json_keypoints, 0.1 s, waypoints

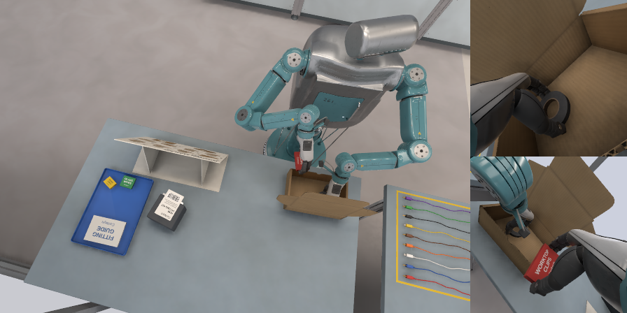R 427 -128 1013, 0 0 -100, 98 17 0, 80, tips 15 1 125, 21 96 126, 4 96 125. L 538 19 879, 0 1 -100, -100 2 0, 69, tips 15 -5 124, 21 -89 126, 4 -90 125. Base. Camera 908 -369 2056, -39 -4 -92, -17 99 3
{"right": {"points": [427.8, -127.8, 1133.3, 378.2, -136.7, 1013.5, 476.8, -119.3, 1013.2], "thumb": [14.8, 0.8, 124.5], "index": [21.1, 95.6, 125.8], "middle": [3.5, 96.3, 124.9]}, "left": {"points": [538.0, 18.0, 998.6, 493.5, 19.7, 878.5, 582.9, 18.3, 878.7], "thumb": [14.9, -5.2, 124.4], "index": [21.5, -88.8, 125.5], "middle": [4.2, -90.3, 125.0]}, "base": [0.0, 0.0, 0.000]}

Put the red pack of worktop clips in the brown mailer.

{"right": {"points": [427.8, -127.6, 1133.2, 385.8, -134.5, 1013.1, 470.1, -119.6, 1013.3], "thumb": [15.4, 17.4, 124.7], "index": [21.1, 86.0, 127.1], "middle": [4.0, 91.0, 125.2]}, "left": {"points": [537.7, 18.3, 996.6, 490.7, 19.8, 876.4, 585.6, 18.3, 876.8], "thumb": [14.7, -2.0, 124.3], "index": [21.7, -92.1, 125.4], "middle": [4.2, -93.4, 125.2]}, "base": [0.2, 0.6, 0.000]}
